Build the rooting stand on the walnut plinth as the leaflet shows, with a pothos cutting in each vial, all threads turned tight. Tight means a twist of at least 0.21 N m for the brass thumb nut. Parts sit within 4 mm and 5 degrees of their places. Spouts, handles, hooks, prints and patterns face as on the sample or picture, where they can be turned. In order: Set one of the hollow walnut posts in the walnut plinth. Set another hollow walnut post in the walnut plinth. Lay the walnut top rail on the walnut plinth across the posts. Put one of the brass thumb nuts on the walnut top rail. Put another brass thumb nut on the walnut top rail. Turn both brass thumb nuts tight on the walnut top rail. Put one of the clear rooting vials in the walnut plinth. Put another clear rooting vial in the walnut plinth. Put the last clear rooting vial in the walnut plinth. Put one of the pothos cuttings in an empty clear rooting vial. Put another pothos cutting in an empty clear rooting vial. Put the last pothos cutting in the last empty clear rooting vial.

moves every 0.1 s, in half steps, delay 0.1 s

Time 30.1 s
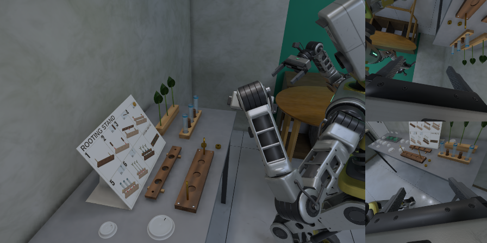C532 R610614524426555462456501590110e700636556 L549597422524557579405495532110e562626350

R498500498 B500500547
B500500556
B500500564
L502500498 B500500571
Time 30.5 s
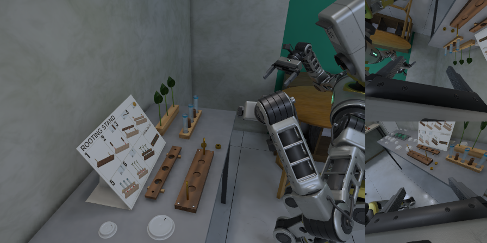C532 R598614516432555452443501582110e684636561 L552597407512557581402495518110e575626338

B500500576
B500500579
B500500580
B500500579
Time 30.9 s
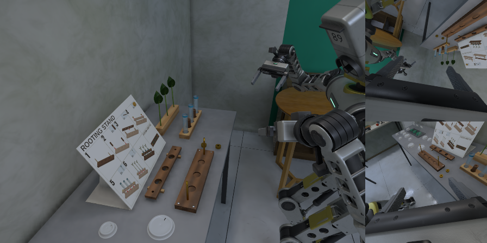C532 R581614501444555438426501567110e656636564 L562597384493557582400495495110e598626323

B500500577
B500500573
B500500568
B500500561
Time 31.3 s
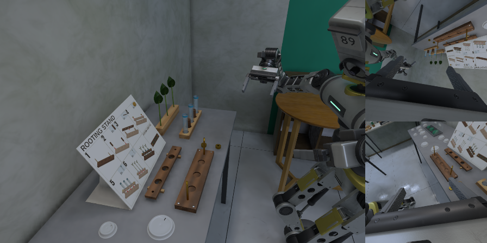C532 R569614483460555427413501549110e628636560 L577597364475557578404495473110e626626313

B500500552
L499500502 B500500542
B500500531
B500500519
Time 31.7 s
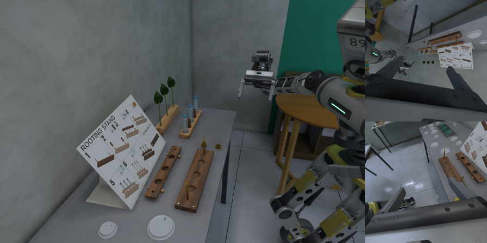C532 R564614470471555422407501536110e609636554 L588597354464557574409495459110e646626310

L499500502
R501500503 B507500494
B519500480
B534499466
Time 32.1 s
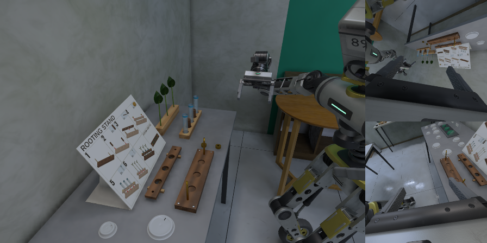C532 R562614469471555422406501535110e605636553 L588597353463557573409495458110e649626309

L493502500 B546498454
B555497445
R499500502 L496500503 B561497439
R499500502 B563496436
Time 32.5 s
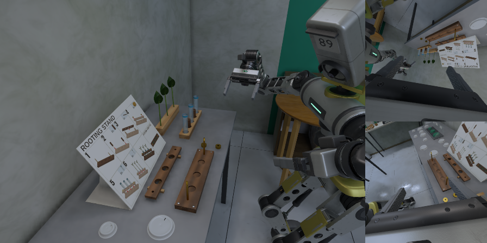C532 R547614481460555427412501548110e602636557 L556597363474557578404495472110e615626310

B563496436
B558497440
B551498448
B541498458
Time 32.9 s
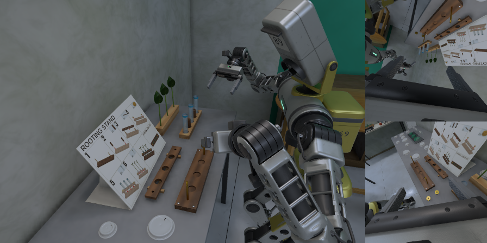C532 R530614499448555435422501563110e599636564 L517598382489557581401496490110e566625319

B529499470
B514499484
R503498496 L505498495
hold
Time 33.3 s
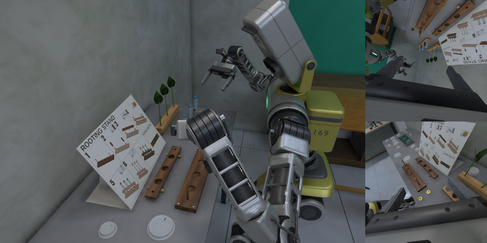C532 R525614508443555439427501569110e598636568 L503598392495557582400496497110e541625327

hold
hold
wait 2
E497502
E479515
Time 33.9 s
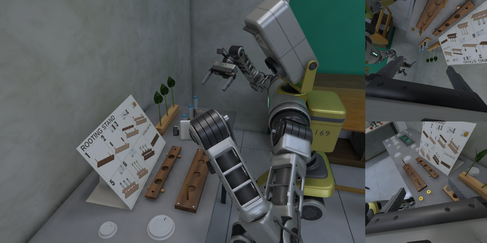C532 R526614507443555439427501569110e598636568 L504597391495557582400495497110e542626327

E451536
E425554
E417560
E433549
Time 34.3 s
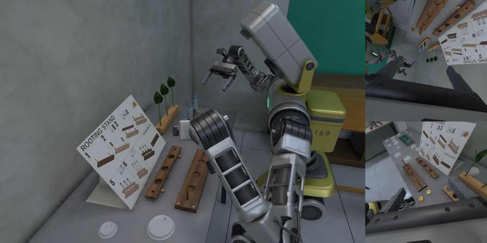C532 R525614507443555439427501569110e598636568 L504597391495557582400495497110e542626327

hold
hold
hold
hold
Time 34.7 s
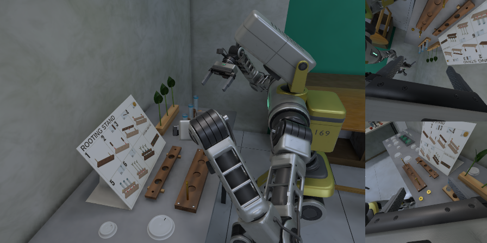C532 R525614507443555439427501569110e598636568 L504597391495557582400495497110e542626327

hold
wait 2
R498502500500502500500 L496504499
R497506503500506498500 L485510497498500499500
R490518509501514496500 L464524494491498498500
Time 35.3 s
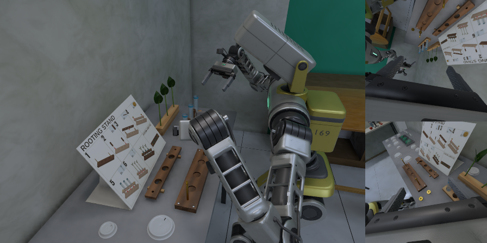C532 R525614507443555439428501569110e598636568 L503598391495557582400495497110e542626327

R483528514503522495460 L442538491487496499460
R478536520503528493460 L423552489485496497460
R477540524502532491460 L415556489483496496460
R477538524502532491469 L419550488483496496470e531358482
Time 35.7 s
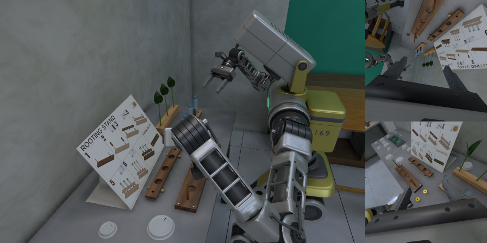C532 R522619510437558449439503579070e601636568 L492605389495564577400497496078e543620325

R480532521502528491500 L427544487483494498500e527328500
R482530519503526493500 L427540488485494499500e496344528
R478536522503530493500 L416542485484494500500e466382547
R477540524502534491500 L409544482483494498500
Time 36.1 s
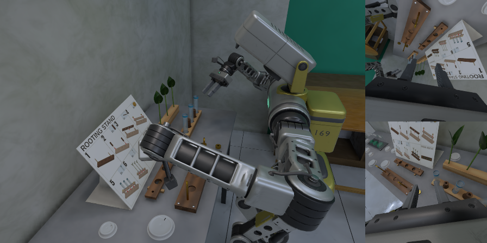C532 R518627515431563464457504590039e602635569 L476615386494573568400499493048e546588325

R477542526504536489500 L414542483483496498500
R479544524504536491500 L426534485485496497500
R482544519504536491500 L451522491
R485544514502536491500 L474510496496498501500
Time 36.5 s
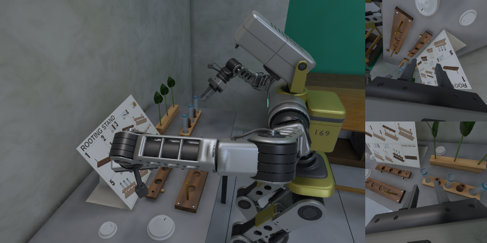C532 R513636520429568484482504598039e599636568 L459624382494581559401500490048e533576337

R486544510502536491500 L489504498
R489546505504536489500
R492546500504536489500
R493544496502532491500
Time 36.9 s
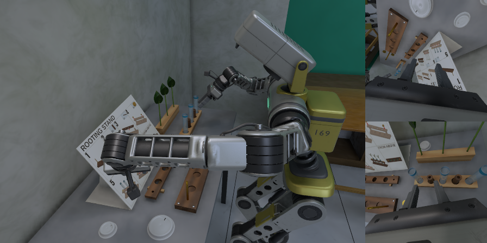C532 R510645522432573504509503600039e590642564 L455625382494582557401500489048e530576339

R487544497503524493500
R482544500503516495500e480514484
R484532502501508498500e493500497
R488518503500504500500e499492504
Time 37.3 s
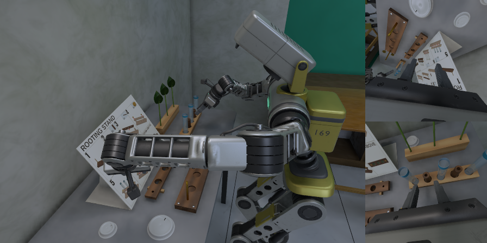C532 R507655521438576518527500596039e583647560 L455625382493582557401500489048e530576339

hold
hold
R500500500
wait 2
R498506500
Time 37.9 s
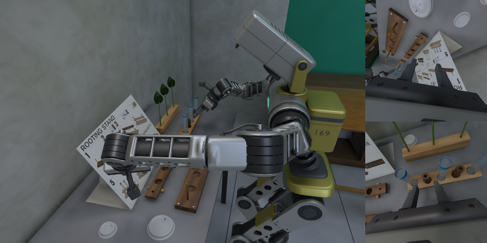C532 R505657522438576519529500596039e583646560 L455625382493582557401500489048e530576339

R494512501
R482528504
R475544506
R467554510
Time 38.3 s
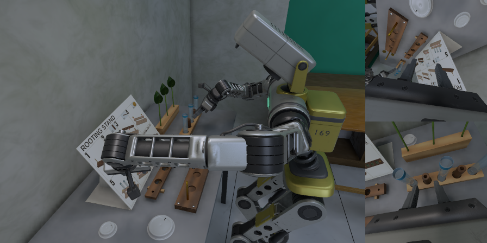C532 R504660522438577519529500596039e583647560 L455625382493582557401500489048e530576339

R465554510
R465548510
R469542507
R479528505
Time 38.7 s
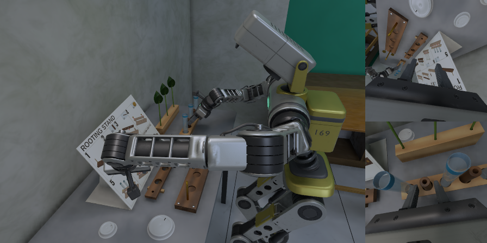C532 R497671524439577519529500596039e584650558 L455625382493582557401500489048e530576339

R488514503
R497506503
R498502500
hold
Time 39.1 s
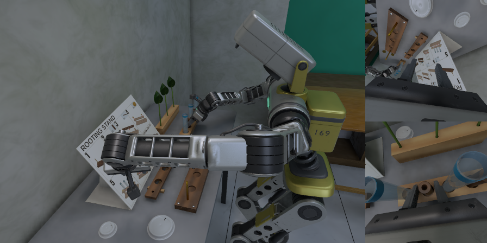C532 R494675525438577519529500596039e584651556 L455625382493582557401500489048e530576339

R500498500500500500461
hold
hold
hold
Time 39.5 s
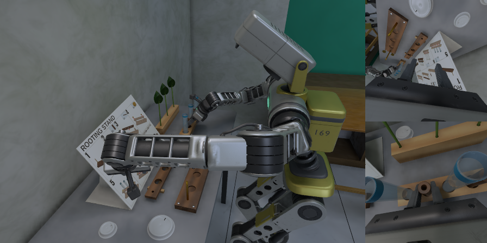C532 R493675525438577519529500596024e583651557 L455625382493582557401500489048e530576339

hold
R500494500
R500484500
R500462500
R505442497500498500500
